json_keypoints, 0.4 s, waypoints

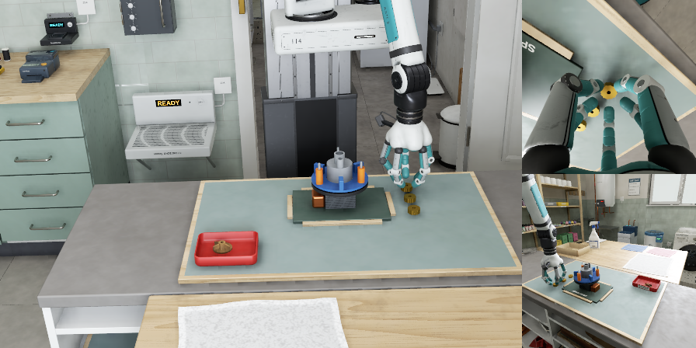R 522 177 48, 0 0 -100, 39 92 0, 36, tips 0 -26 146, 25 -8 147, 15 20 146, -15 21 147, -25 -8 147. Base. Camera 2062 -191 849, -90 1 -44, 4 100 -6
{"arm": {"points": [522.1, 177.3, 167.8, 511.3, 151.8, 47.8, 533.0, 203.0, 47.8], "thumb": [0.0, -26.3, 146.2], "index": [24.7, -8.1, 146.7], "middle": [15.2, 20.5, 146.5], "ring": [-15.0, 20.8, 146.5], "little": [-24.8, -8.1, 146.6]}, "base": [0.0, 0.0, 0.000]}

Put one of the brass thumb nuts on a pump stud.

{"arm": {"points": [522.8, 177.2, 148.7, 511.8, 151.5, 28.7, 533.7, 203.1, 28.7], "thumb": [0.0, -25.6, 145.3], "index": [25.2, -8.2, 146.8], "middle": [15.8, 20.8, 146.4], "ring": [-15.6, 20.7, 146.4], "little": [-25.1, -8.3, 146.7]}, "base": [-0.1, 0.2, 0.000]}
